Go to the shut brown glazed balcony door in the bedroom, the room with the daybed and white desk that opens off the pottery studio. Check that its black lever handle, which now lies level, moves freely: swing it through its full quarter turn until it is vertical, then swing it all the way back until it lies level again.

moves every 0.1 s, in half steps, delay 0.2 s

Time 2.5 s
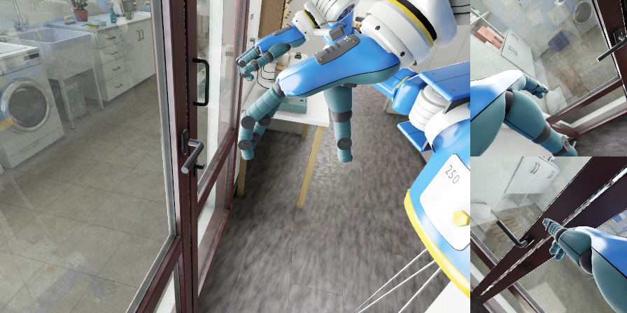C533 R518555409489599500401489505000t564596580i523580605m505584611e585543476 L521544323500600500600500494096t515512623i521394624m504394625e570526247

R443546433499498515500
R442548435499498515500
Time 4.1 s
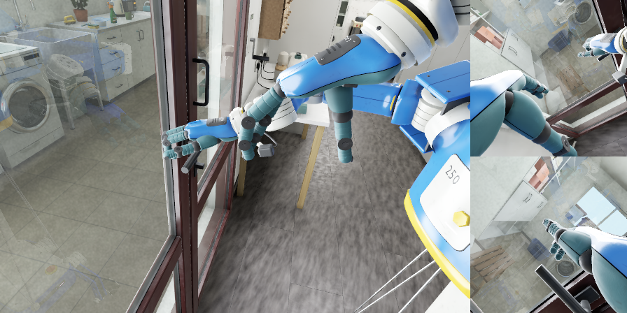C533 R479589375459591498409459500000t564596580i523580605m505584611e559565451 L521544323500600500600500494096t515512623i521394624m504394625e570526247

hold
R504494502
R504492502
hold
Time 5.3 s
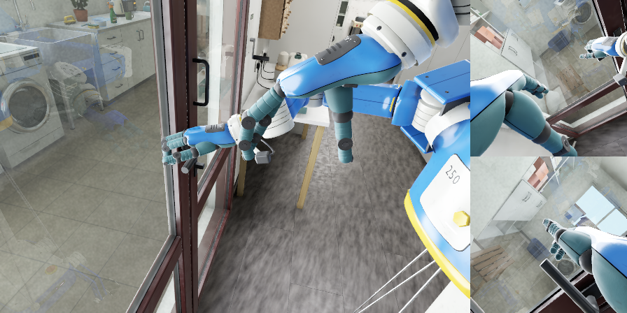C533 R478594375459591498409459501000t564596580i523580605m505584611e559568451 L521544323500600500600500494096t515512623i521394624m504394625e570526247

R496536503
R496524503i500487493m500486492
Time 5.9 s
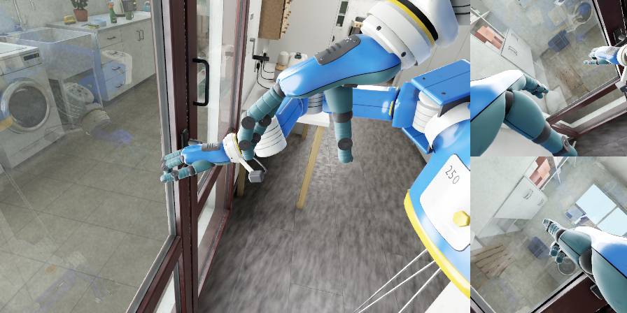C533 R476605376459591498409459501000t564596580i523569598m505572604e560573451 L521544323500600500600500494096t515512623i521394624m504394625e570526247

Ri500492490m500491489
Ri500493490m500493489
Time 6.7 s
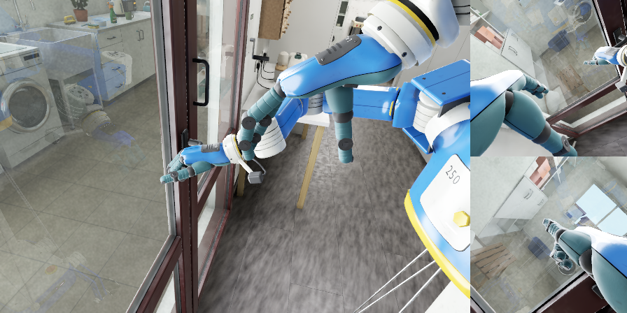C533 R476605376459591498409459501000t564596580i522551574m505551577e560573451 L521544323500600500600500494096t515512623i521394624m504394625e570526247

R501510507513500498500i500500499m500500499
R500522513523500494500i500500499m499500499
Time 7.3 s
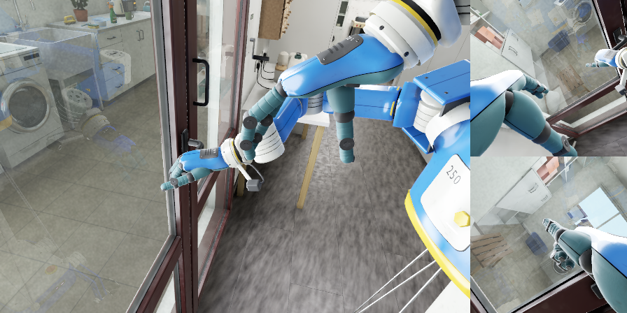C533 R476609379462591513408462494000t565596580i522550572m505550574e558572449 L522544323500600500600500494096t515512623i521394624m504394625e570526247

R499532536541502490500i500500497m500500497
R499530540541502490500i500500496m500500496
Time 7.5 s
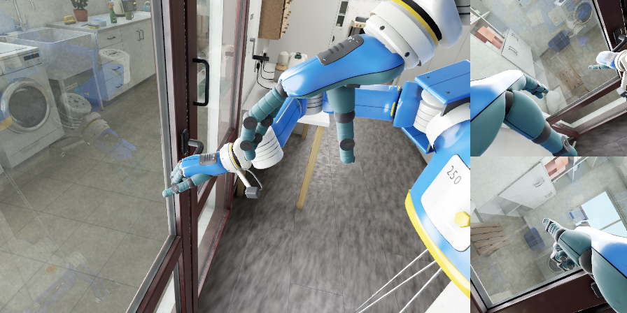C533 R477612381465590525406466489000t565596580i522550570m505550572e557571447 L522544323500600500600500494096t515512623i521394624m504394625e570526247

R501528541541502488500m500500496
R501524544541504488500i500500496m500500496
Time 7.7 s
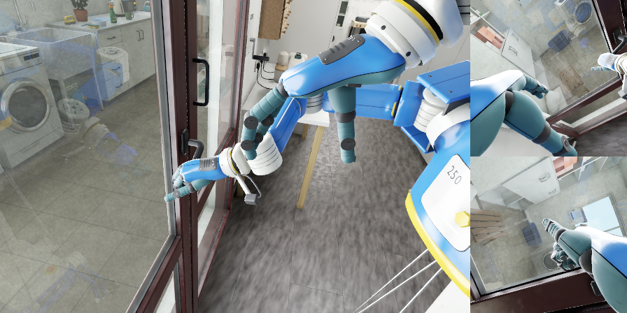C533 R477615385466586537406470484000t565596580i522550568m505550570e556569445 L522543323500600500600500494096t515512623i521394624m504394625e570526247

R501520544541504488500m500500496
R502516547542504489500t499500500i501500497m500500496
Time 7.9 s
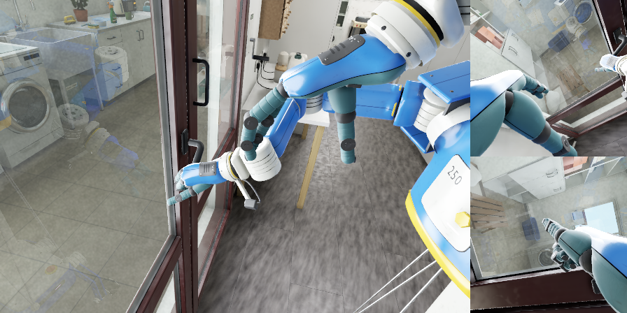C533 R478617388469582549405476480000t565596580i522550567m505550569e555569444 L522544323500600500600500494096t515512623i521394624m504394625e570526247

R502512547542504489500i501500497m500500496
R504510548542504489500i500500497e492488482
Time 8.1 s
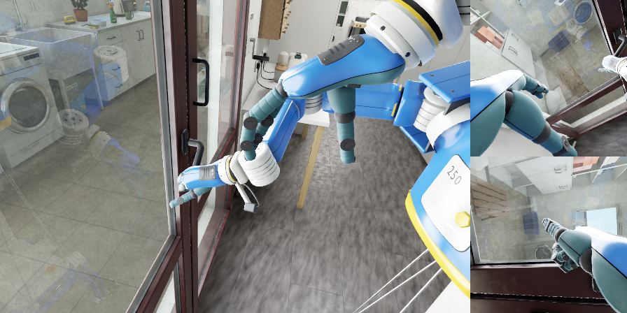C533 R479619392472576559404481478000t566595580i522549566m505550567e554568442 L522544323500600500600500494096t515512623i521394624m504394625e570526247

R504506548541504490500i500500497m500500496e492486482
R504502548541504490500i500500497e492486482
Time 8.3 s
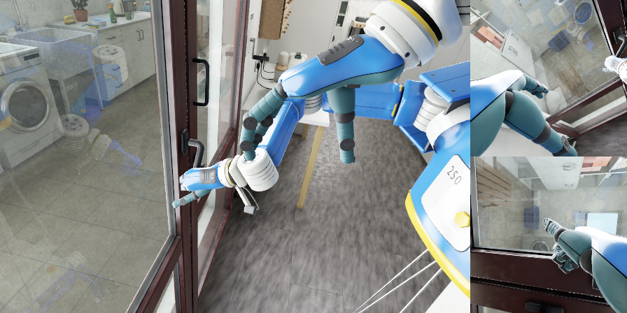C533 R480620396474567569404488475000t565596580i523549565m505549566e554567441 L522544323500600500600500494096t515512623i521394624m504394625e570526247

R506500548541506490500i500500497m500500496
R506496548541506490500i500501497
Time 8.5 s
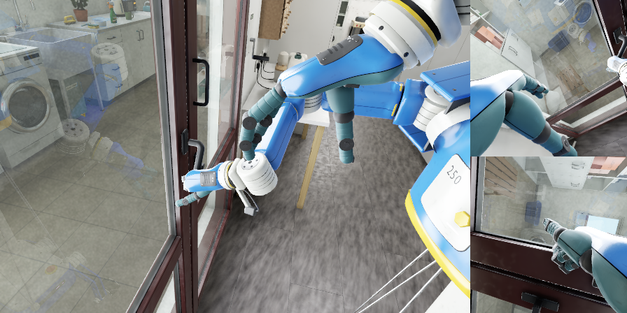C533 R481620400476558577404494474000t565596580i523548564m505548566e553566440 L522544323500600500600500494096t515512623i521394624m504394625e570526247

R506492548541504490500i500501497
R506488548541504490500i500501497m500501496
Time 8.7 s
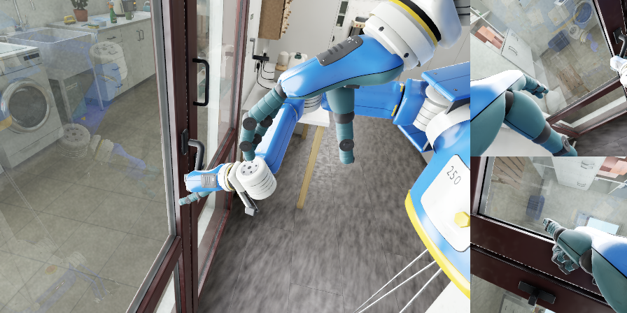C533 R481620404478548585403500474000t565595580i523548564m505548565e553565439 L522544323500600500600500494096t515512623i521394624m504394625e570526247

R505486546543504491500i500501497
R506482544543504491500i500501497
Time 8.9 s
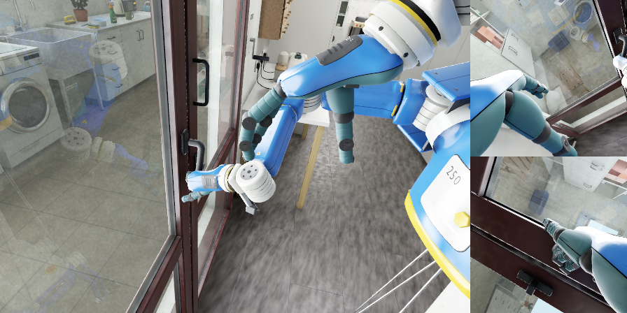C533 R482619408479537590404507474000t565595580i523548563m505548565e552564438 L521544323500600500600500494096t515512623i521394624m504394625e570526247

R505480541540504492500i500501497m500501496
R503480536535504494500
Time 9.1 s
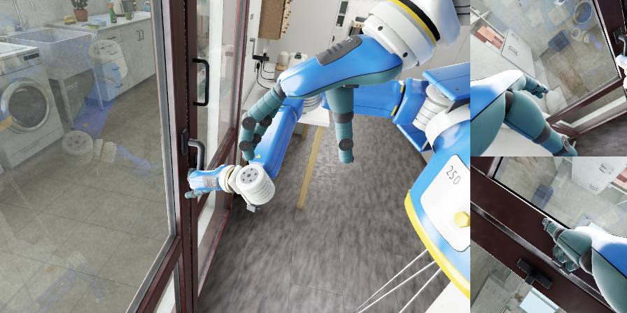C533 R483618412480525595404513476000t565595580i523548563m505548564e552564438 L521544323500600500600500494096t515512623i521394624m504394625e570526247

R502482526525504495500i500501497
R501486519516504500500m500501496
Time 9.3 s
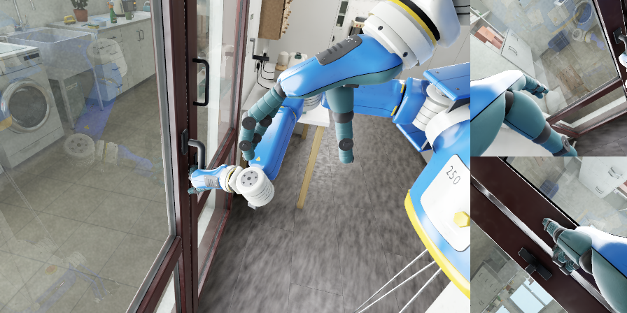C533 R484616416480513597404519478000t566595580i523548562m505548564e552563437 L521544323500600500600500494096t515512623i521394624m504394625e570526247

Ri500501497
hold
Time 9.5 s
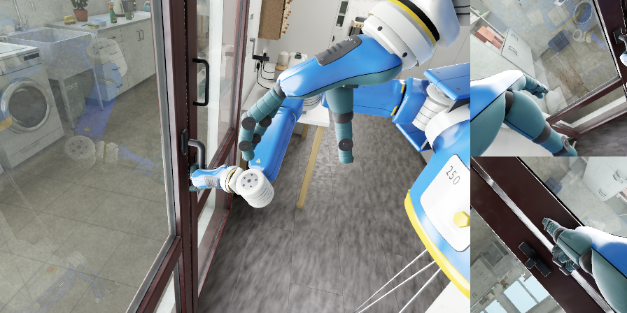C533 R484615416480507598405522479000t566595579i523548562m505547564e552562436 L521544323500600500600500494096t515512623i521394624m504394625e570526247

hold
R499496511495504502500i500501497e499496497
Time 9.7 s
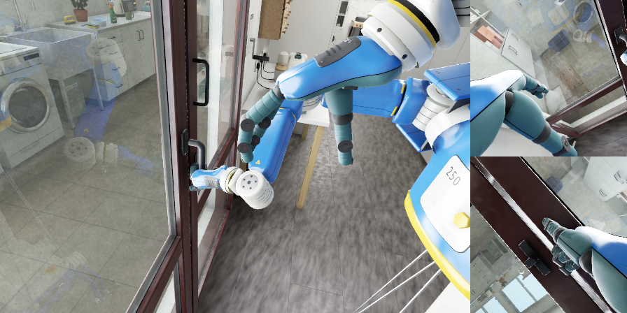C533 R484615416480506598405522479000t566595580i523548562m505547564e552562436 L521544322500600500600500494096t515512623i521394624m504394625e570526247

R497500501484504505500
R493504487473504508500
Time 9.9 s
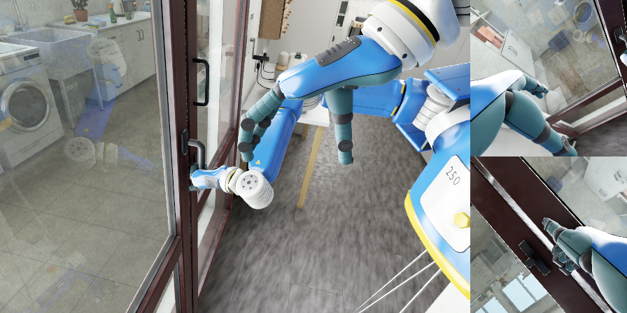C533 R484615416480506598405522480000t566595580i523548562m505547564e552562436 L521544322500600500600500494096t515512623i521394624m504394625e570526247

R491506475466504509500i500501497m500501496
R487506461460502511500m500501496
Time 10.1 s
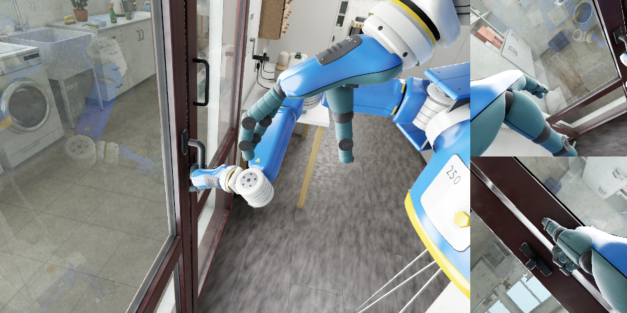C533 R484616416481513597404519479000t566595580i523547561m505547563e552562437 L521544323500600500600500494096t515512623i521394624m504394625e570526247

R485502456458502511500
R486500454458504511500i501501497m500501496
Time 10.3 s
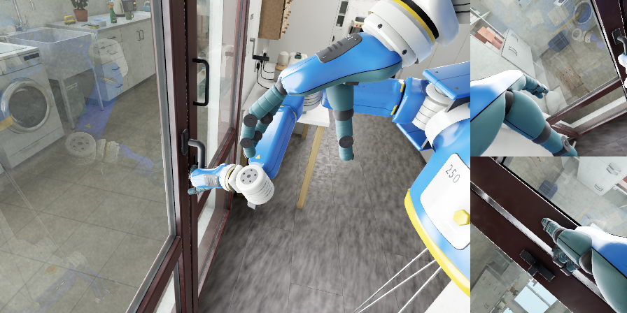C533 R484618414481524595404515477000t567594580i522547561m505547562e552563437 L522543324500600500600500494096t515512623i521394624m504394625e570526247

R486496454458504511500e499506497 L500498496
R486492454458504511500
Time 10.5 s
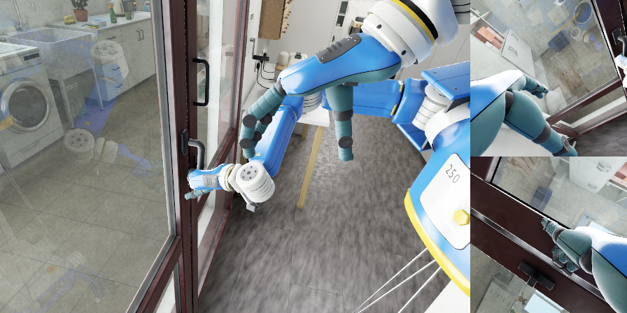C533 R483620410479536591404508475000t567594580i522547561m505547562e552564438 L522544324500600500600500494096t515512623i521394624m504394625e570526247

R487490457458504511500i500501497m500501496
R487486457458504511500
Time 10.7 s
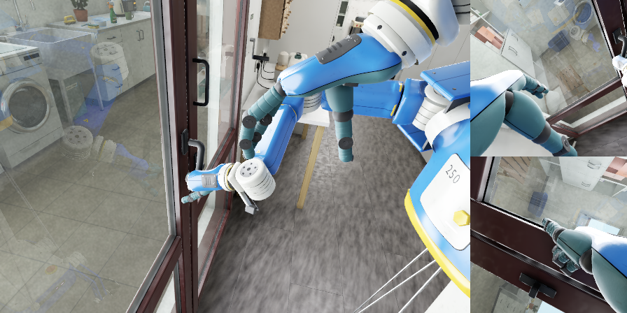C533 R482621406478548585403501474000t567594580i523547561m505547562e553565439 L521544323500600500600500494096t515512623i521394624m504394625e570526247

R487482457459504510500
R487478457459504510500i500501496m500501496
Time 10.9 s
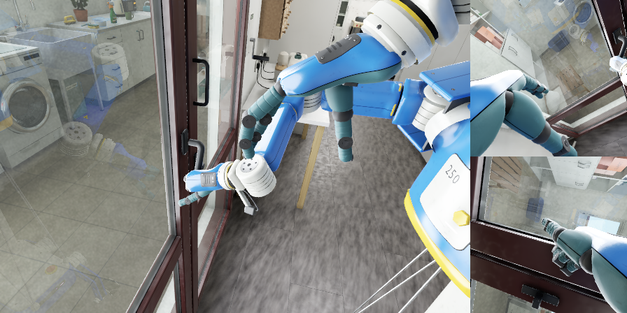C533 R481621402476558578403494475000t567594580i523547561m505547562e553566440 L521543323500600500600500494096t515512623i521394624m504394625e570526247

R489476458457504509500
R488472459456504510500
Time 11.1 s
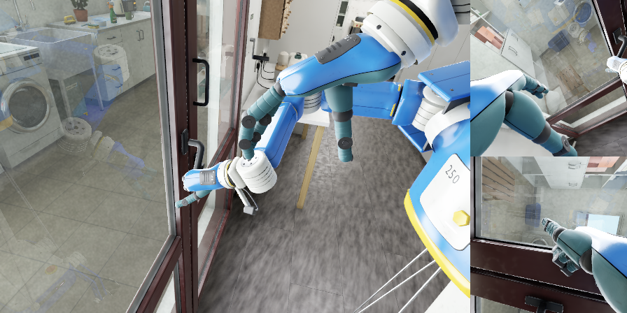C533 R480621397474568569404488476000t567594580i523547561m505547562e554567441 L521544323500600500600500494096t515512623i521394624m504394625e570526247

R489470460457504509500e503504506
R489466462457504509500m500501496e504500509
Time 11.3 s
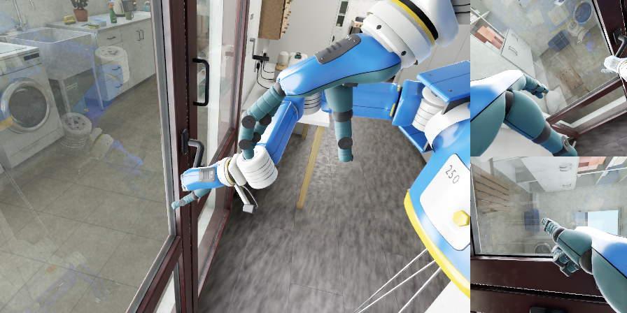C533 R479620393472576559404482478000t567594580i523546560m505546561e554568442 L521544323500600500600500494096t515512623i521394624m504394625e570526247

R489464465457504509500
R490462468459504510500
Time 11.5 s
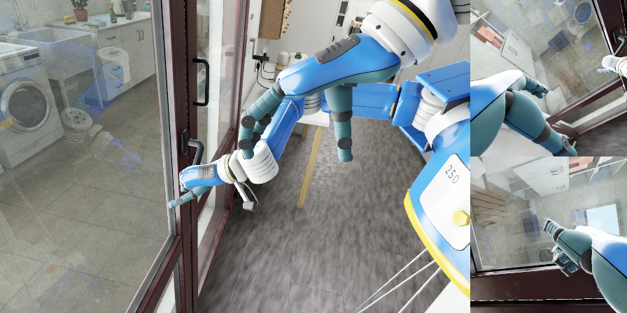C533 R478618389469582548405476481000t567594580i523546560m505546561e555569444 L521544323500600500600500494096t515512623i521394624m504394625e570526247

R491458470457504509500
R492456473457504509500
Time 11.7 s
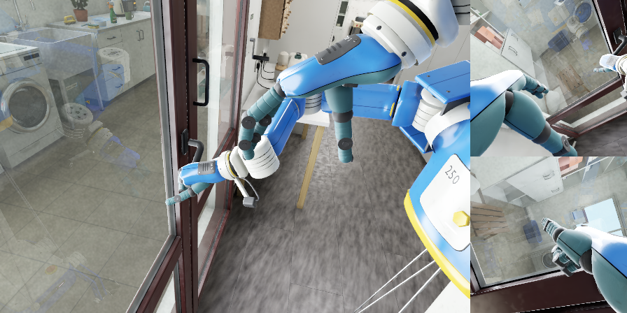C533 R477616385467587536406470485000t567594580i523546560m505546561e556570445 L521544323500600500600500494096t515512623i521394624m504394625e570526247

R493454476457502509500
R493454478460502508500
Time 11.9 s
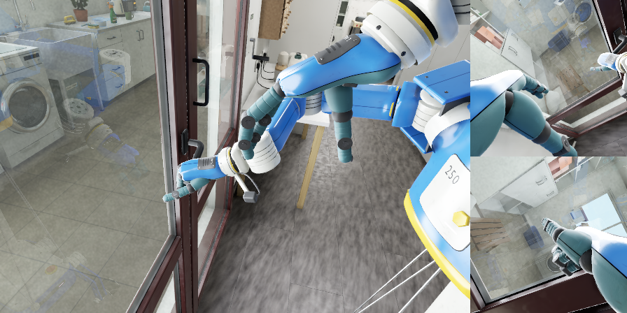C533 R476614382464590523407465489000t567594580i523546560m505546561e557571447 L521544323500600500600500494096t515512623i521394624m504394625e570526247

R493454483462502507500e508506511
R495460488470502505500e506500510
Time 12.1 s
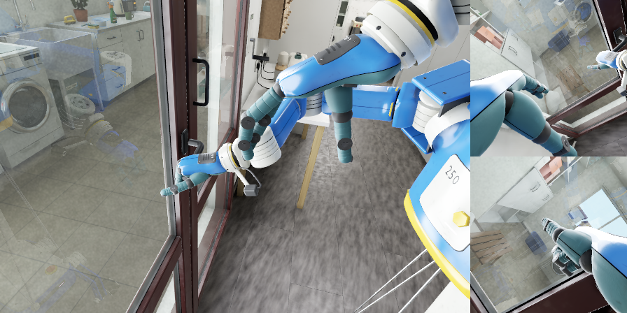C533 R475611379461591510408461494000t567594580i523546560m505546561e558573449 L521544323500600500600500494096t515512623i521394624m504394625e570526247

R497468494480502503500
R498478499489502499500
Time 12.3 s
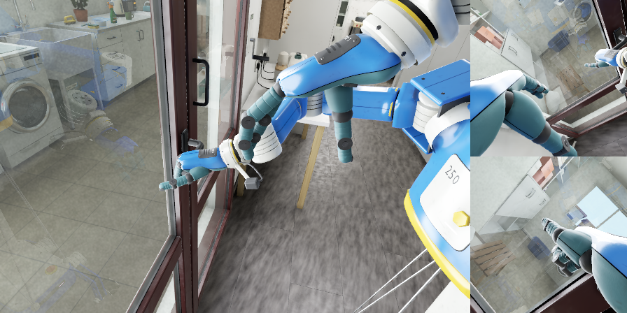C533 R475608376458591499409458499000t567594580i523546560m505546561e559574450 L521544323500600500600500494096t515512623i521394624m504394625e570526247

hold
hold
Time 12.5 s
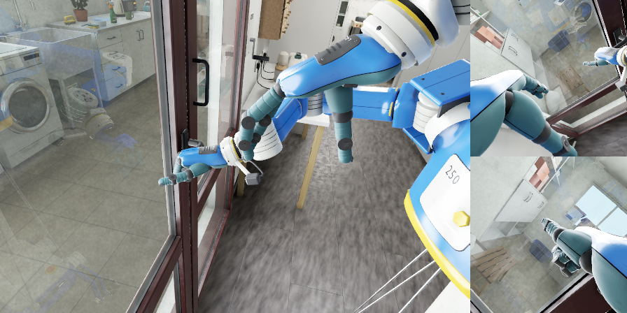C533 R474606375457590494410457501000t567594580i523546560m505546561e560575451 L521544323500600500600500494096t515512623i521394624m504394625e570526247

R503486504i500501497
R506486501i500499508m500499509
R509486500i499510531m500511535
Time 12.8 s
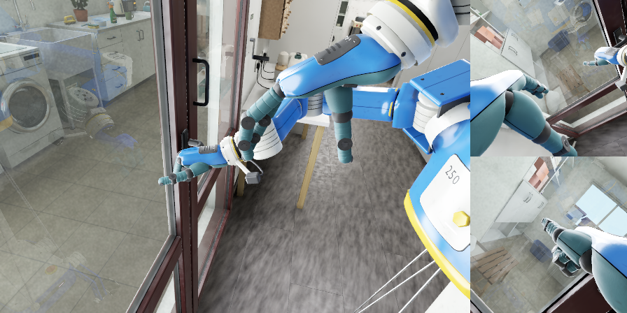C533 R474606375457590494410457502000t567594580i523546560m505546561e560575451 L521544323500600500600500494096t515512623i521394624m504394625e570526247

R511486501498502499500i500529542m500529546
R511490501i500531534m500538539
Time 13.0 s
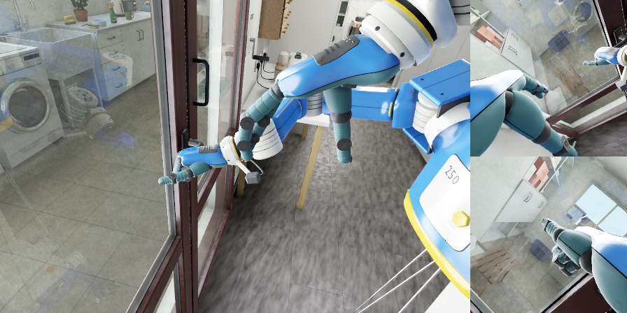C533 R475606375457590494410457502000t567594580i523545564m505545565e560575451 L521544323500600500600500494096t515512623i521394624m504394625e570526247

R512492499i501523516
R510486498i501513505m500516505
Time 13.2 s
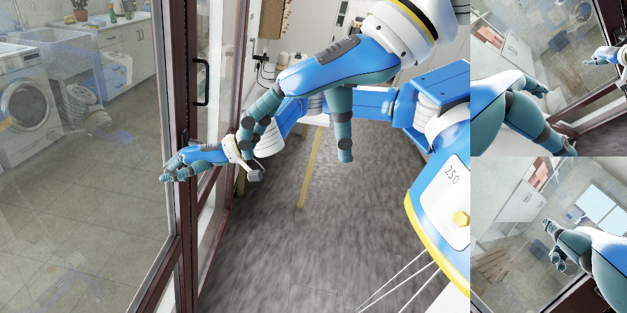C533 R476604375457590494410457503000t565595580i522560596m505560600e560574452 L521544323500600500600500494096t515512623i521394624m504394625e570526247

R509476500i501507502
R508460502
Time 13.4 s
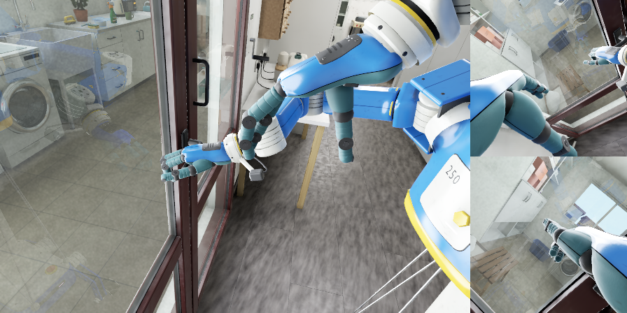C533 R477604375458590493409458503000t565595580i523574603m505580610e560574452 L521544323500600500600500494096t515512623i521394624m504394625e570526247

R510446503i500502500
R511434501e496462503
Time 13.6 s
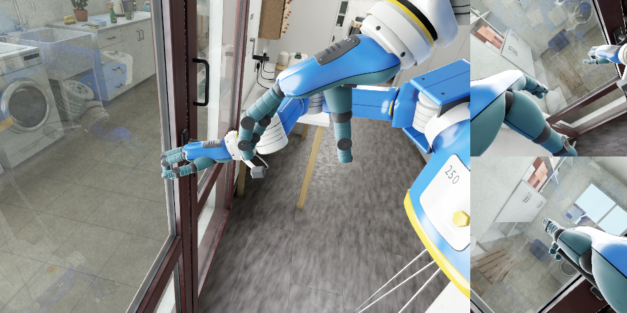C533 R477602375458590493409458503000t565595580i523579605m505583611e560573452 L521544323500600500600500494096t515512623i521394624m504394625e570526247

R515426501
R525418500
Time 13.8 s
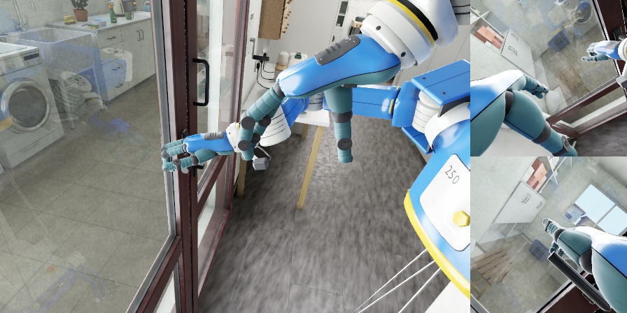C533 R478596375458590493409458503000t565595580i523580605m505584611e560571452 L521544323500600500600500494096t515512623i521394624m504394625e570526247

R540418497
R556426494
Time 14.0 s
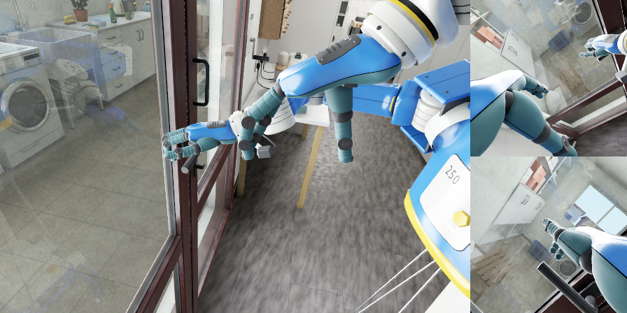C533 R479589375458590493409458503000t565595580i523580605m505584611e560567453 L521544323500600500600500494096t515512623i521394624m504394625e570526247

R565438489
R555454491e503472504
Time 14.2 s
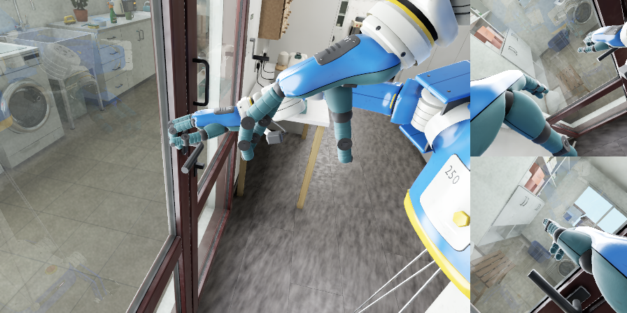C533 R483581375458590493409458503000t565595580i523580605m505584611e560563453 L521544323500600500600500494096t515512623i521394624m504394625e570526247

R540470492
R522486498
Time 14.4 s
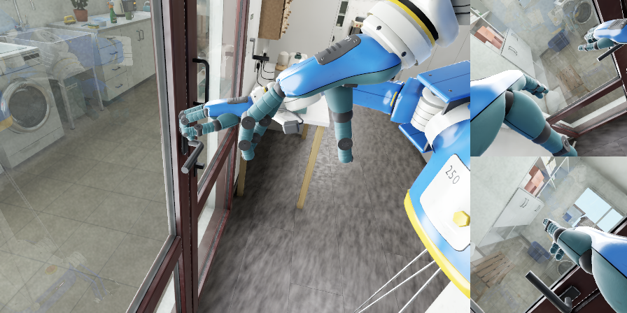C533 R490575374457590493410458503000t565595580i523580605m505584611e561560454 L521544323500600500600500494096t515512623i521394624m504394625e570526247

hold
R502498501
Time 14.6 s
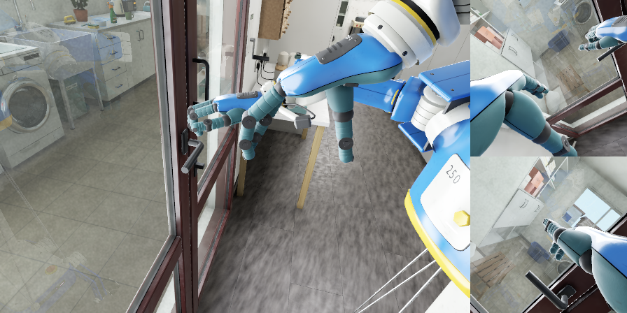C533 R493573373458590493409458503000t565595580i523580605m505584611e561558454 L521544323500600500600500494096t515512623i521394624m504394625e570526247

hold
hold
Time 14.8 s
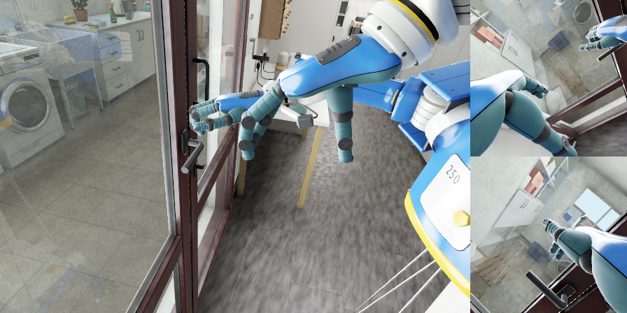C533 R493573373458590493409458503000t565595580i523580605m505584611e561557455 L521544323500600500600500494096t515512623i521394624m504394625e570526247

hold
hold
